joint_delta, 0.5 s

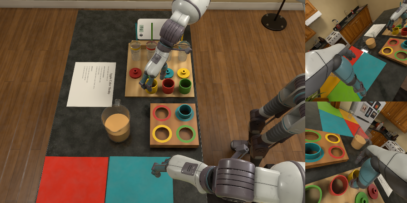R joints 103 20 -106 87 84 -41 20, 733 134 92, 0 0 -100, 62 79 0, 67, tips 21 14 153, 30 102 155, 5 102 154. L joints -4 99 19 90 110 -62 -18, 598 639 296, 0 -1 -100, -95 32 0, 119, tips 21 14 152, 30 -130 154, 6 -130 154. Torso joints 566. Base. Camera 660 901 1125, 6 -54 -84, -99 -12 1

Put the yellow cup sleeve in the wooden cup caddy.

R497504503478521501463501t500500500i500500500m500500500 L500501501499501500500500 B500500500
